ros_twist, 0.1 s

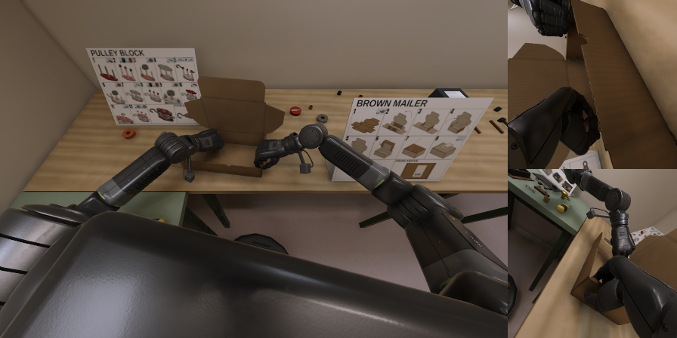R 383 67 52, -3 21 -98, -14 97 21, 0, tips 16 36 123, 16 56 124, 6 46 62, -10 43 56, -22 41 51. L 447 284 43, 59 33 -74, -47 88 2, 0, tips 18 -37 107, 19 -50 108, 6 -45 63, -10 -43 56, -21 -42 51. Base. Head 14 59. Camera 56 18 594, 49 12 -86, 24 -97 0

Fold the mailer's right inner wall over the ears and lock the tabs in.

right_twist: {linear: {x: 0.051, y: -0.030, z: 0.001}, angular: {x: -0.01, y: 0.04, z: 0.14}}
right_gripper: {position: 0.000}
right_thumb: {thumb_x: 0.000, thumb_y: 0.000, thumb_z: 0.000}
right_index: {index_x: 0.005, index_y: -0.010, index_z: -0.005}
right_middle: {middle_x: 0.000, middle_y: 0.000, middle_z: 0.000}
right_ring: {ring_x: 0.000, ring_y: 0.000, ring_z: 0.000}
right_little: {little_x: 0.000, little_y: 0.000, little_z: 0.000}
left_twist: {linear: {x: 0.033, y: -0.018, z: -0.001}, angular: {x: 0.01, y: 0.01, z: 0.10}}
left_gripper: {position: 0.000}
left_thumb: {thumb_x: 0.000, thumb_y: 0.000, thumb_z: 0.000}
left_index: {index_x: 0.000, index_y: 0.000, index_z: 0.000}
left_middle: {middle_x: 0.000, middle_y: 0.000, middle_z: 0.000}
left_ring: {ring_x: 0.000, ring_y: 0.000, ring_z: 0.000}
left_little: {little_x: 0.000, little_y: 0.000, little_z: 0.000}
cmd_vel: {linear: {x: 0.000, y: 0.000}, angular: {z: 0.00}}
head: {pan: 0.00, tilt: 0.00}
